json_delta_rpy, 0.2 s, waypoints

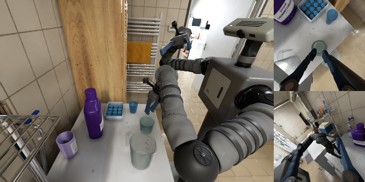R 342 -54 499, 35 91 -21, 84 -41 -37, 124. L 438 52 177, 19 -22 -96, -75 -66 1, 22. Camera 499 613 627, 3 -86 -50, -100 -6 5

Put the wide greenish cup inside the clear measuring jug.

{"right": {"position": {"x": 0.0, "y": -0.2, "z": 0.0}, "rotation": {"roll": 0.1, "pitch": 0.0, "yaw": 0.1}}, "left": {"position": {"x": 2.5, "y": -7.9, "z": -48.0}, "rotation": {"roll": 6.3, "pitch": 5.0, "yaw": 0.3}}}
